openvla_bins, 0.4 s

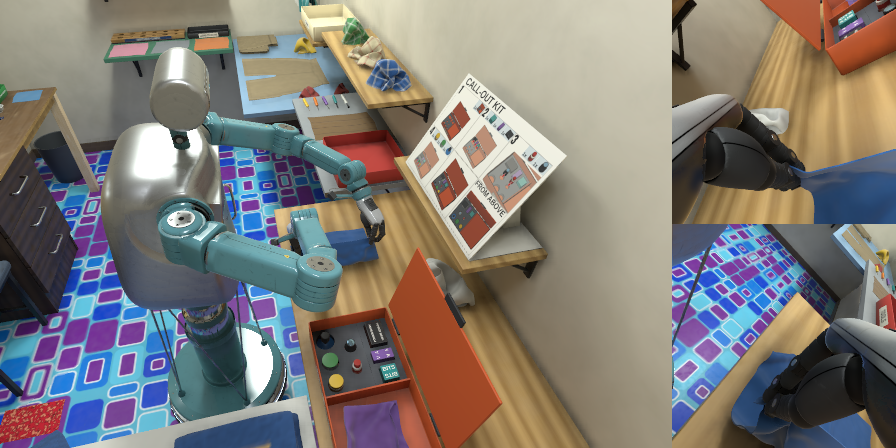R -120 85 1287, 1 78 63, -25 -61 75, 0, tips 13 40 125, 21 46 124, 4 48 126. L 114 50 1327, 4 84 54, -64 -39 66, 0, tips 12 -44 125, 22 -49 125, 2 -47 125. Base. Camera 1012, 0 -75 -66

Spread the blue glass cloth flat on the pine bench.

121 109 154 110 131 125 0 128 128 128 128 128 128 128 128 128 121 109 155 111 136 128 0 128 128 128 128 128 128 128 128 128 128 128 128
